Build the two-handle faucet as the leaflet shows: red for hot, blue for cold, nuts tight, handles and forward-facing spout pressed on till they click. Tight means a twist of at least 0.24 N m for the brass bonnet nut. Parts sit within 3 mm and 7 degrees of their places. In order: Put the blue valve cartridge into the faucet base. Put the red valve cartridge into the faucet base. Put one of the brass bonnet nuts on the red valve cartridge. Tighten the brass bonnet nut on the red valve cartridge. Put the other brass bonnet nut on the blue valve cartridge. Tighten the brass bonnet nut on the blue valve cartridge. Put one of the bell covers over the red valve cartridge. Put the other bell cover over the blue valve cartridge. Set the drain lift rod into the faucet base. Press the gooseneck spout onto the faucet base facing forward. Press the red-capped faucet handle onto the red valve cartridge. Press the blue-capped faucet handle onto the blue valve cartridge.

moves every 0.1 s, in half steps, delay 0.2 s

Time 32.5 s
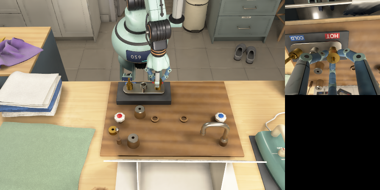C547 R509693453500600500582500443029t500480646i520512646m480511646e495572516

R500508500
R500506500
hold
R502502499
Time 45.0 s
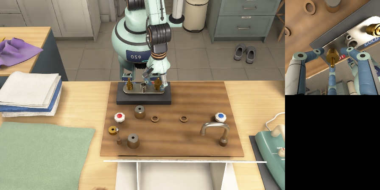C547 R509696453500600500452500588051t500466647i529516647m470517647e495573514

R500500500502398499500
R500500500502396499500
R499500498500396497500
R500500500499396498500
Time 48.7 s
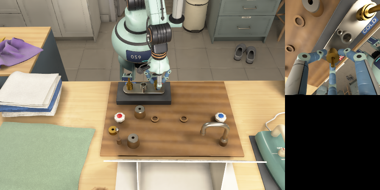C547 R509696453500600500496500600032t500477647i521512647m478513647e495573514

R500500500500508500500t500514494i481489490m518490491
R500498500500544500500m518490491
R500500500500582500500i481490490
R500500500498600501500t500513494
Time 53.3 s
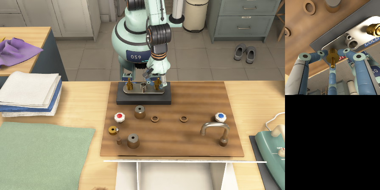C547 R509696453500600500459500591034t500476646i522512646m478513646e495573514

Ri506503500m495503500
Rt500497500
R500500500500476500500
R500500500500434500500
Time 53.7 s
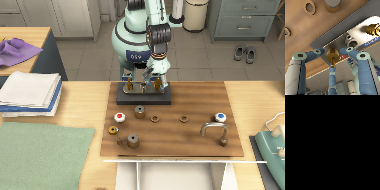C547 R509696453500600500459500591051t500466646i529517646m471517646e495573514

R500500500500406500500
R500500500502398499500t500500501
R500498500500396497500
R500500500500396497500
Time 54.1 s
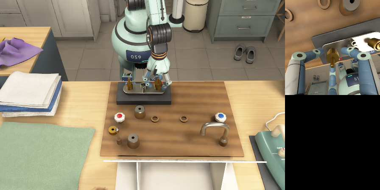C547 R509696453500600500419500559052t500466646i530517646m471517646e495573514

R500500500500396500500
R500500500500396500500
R500500500500396497500
R500500500500396497500
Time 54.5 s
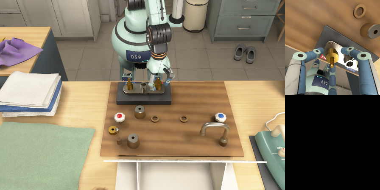C547 R509696453500600500401500484052t500466647i530517646m471517646e495573514

R500500500500396500500
R500500500500396500500
R500500500502396499500
R500500500502396499500
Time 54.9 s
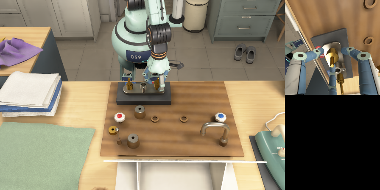C547 R510696453500600500441499419052t500466647i530517646m471517646e495573514

R500500500500396497500
R500500500500396497500
R500500500500396500500
R500500500500396500500
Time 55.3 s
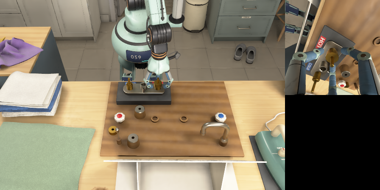C547 R509696453501600500526500403052t500466647i530517646m471517646e495573514

R500500500500396500500
R500500500502396499500
R500500500502394499500
R500500500499396498500
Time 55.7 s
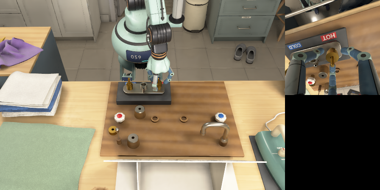C547 R509696453500600500581500441052t500466647i530517646m471517646e495573514

R500500500499396498500
R500500500500396500500
R500500500502396499500
R500500500502396499500
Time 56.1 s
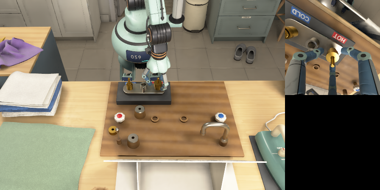C547 R509696453500600500599500516052t500466647i530517646m471517646e495573514

R500500500500396500500
R500500500499396498500
R500500500500394497500
R500500500500396500500
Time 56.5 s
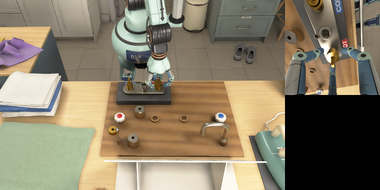C547 R510696453500600500558500581052t500466647i530517646m471517646e495573514

R500500500500420500500
R500500500500462500500
hold
hold
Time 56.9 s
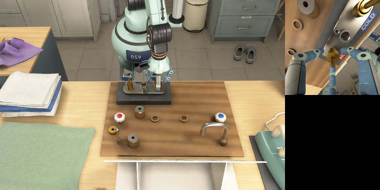C547 R510696453500600500496500600052t500466647i530517646m471517646e495573514

hold
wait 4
Rt500512500i490495501m509494501
hold
Rt500508500i490495500m510494500
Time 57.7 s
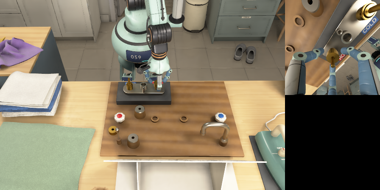C547 R509696453500600500496500600051t500467647i530516646m471517646e495573514

Rt500505499i494497499
Rt500505498i494497497m505497497
Rt500511495i486492493m513493493
Rt500517492i479488488m520488488
R500500500t500517492i478487488m521488488
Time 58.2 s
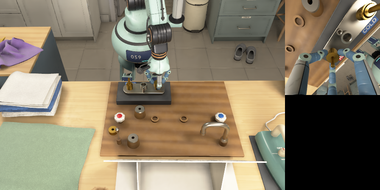C547 R509696453500600500496500600031t500477647i521512647m479512647e495573514

R500500500500522500500
R500500500500564500500i479488488
R500500500500596500500
R500500500500604500500m520488489
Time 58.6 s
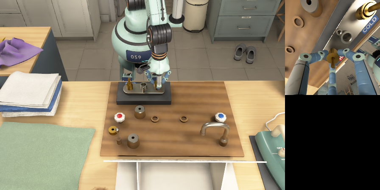C547 R509696453500600500509500600029t500479646i520511646m480511646e495574514

R500500500498604501500
R500500500498606501500
R502500499500606500500
R502500499500604500500
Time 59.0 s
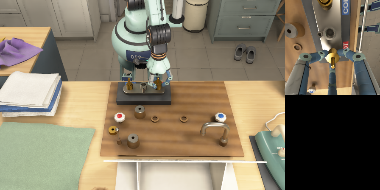C547 R509696453500600499576500565029t500478646i520511646m480511646e495573514

R502500499501604502500
R502500499501604502500
R502500499498604501500
R502500499498606501500i478490488
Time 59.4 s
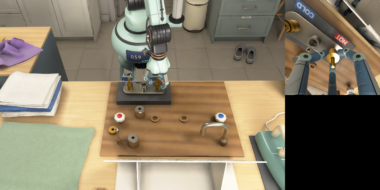C547 R509696453500600500598500482029t500478646i521510646m480511646e495574514

R502500499498606501500
R502500499500606500500
R502500499500604500500
R500500497500604503500
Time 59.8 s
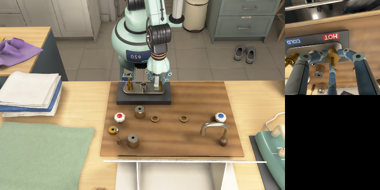C547 R509696453500600500564500423029t500478646i520511646m480510646e495574514

R500500497500604503500
R500500497498604501500
R500500497498604501500
R499500498500606500500
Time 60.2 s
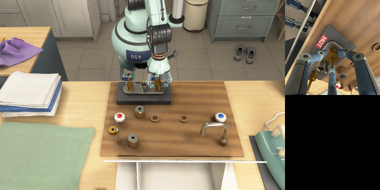C547 R509696453500600500491500400029t500478646i520511646m480510646e495574514

R499500498500604500500
R499500498498606501500
R500500497500604503500i479491490
R500500497501604502500i477493490m518487490
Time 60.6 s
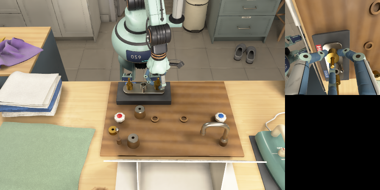C547 R509696453500600500423500437029t500478646i521509646m481511646e495574514

R499500498500582500500t500517492i477496490m517483489
R498500501498540501500i477499491m514478489
Rt500518492i479501491m513475489
Ri479502492m512474489
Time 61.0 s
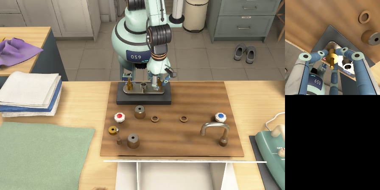C547 R510696452500600500400500497028t500478646i519505645m484518646e495574514

Rt500517492m512473489
R501500504500510500500i478503491m511472488
R501500504500528500500m511471488
R501500504503530500500t500518491i479503491
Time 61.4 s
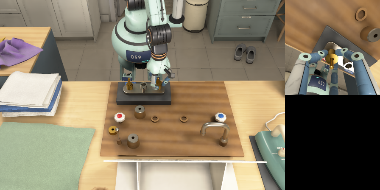C547 R509696452500600499400500500028t500478646i519506645m483518646e495574514

hold
R501500504500506500500i479504492
Ri483497492
Ri485494493
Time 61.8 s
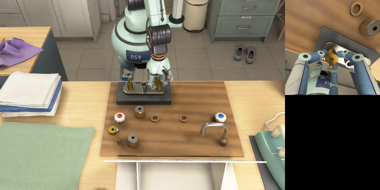C547 R509696452500600500401500513029t500477646i515513645m483517646e495574514

R502500503500520500500i489489494
R501500502500558500500i488487493m518482488
R498500501501564502500i486484491m520498492
R497500502501534502500i483482489m516509498
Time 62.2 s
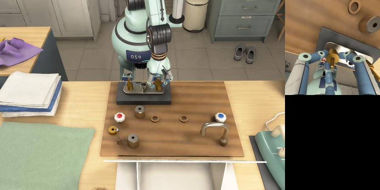C547 R510696453500600499406501533028t500480645i516517646m479492641e495574514

Ri481483488m515513499
R496502501500502500500i481483489m517513498
R496502501i482483489m519514497
Ri482481488m520515496
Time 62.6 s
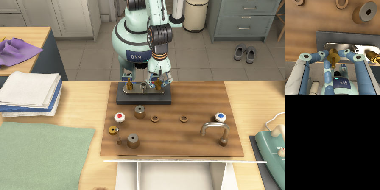C547 R510696453500600500412500547027t500481645i519515647m480494642e496574514

R494502502500508500500m521516496
R494502502500524500500i481480488m521517496
R493502500500526500500
R493502500500514500500
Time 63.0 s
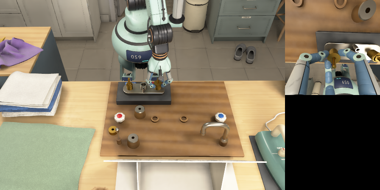C547 R510696453500600500416500555027t500481645i522512647m481497643e496574514

Rt500513494i477484487m522514495
Ri476484485m523513494
hold
Rt500506497i487491494m511503497
Rt500500499i500500501m501500500
Rt500498500i502501500m498501500
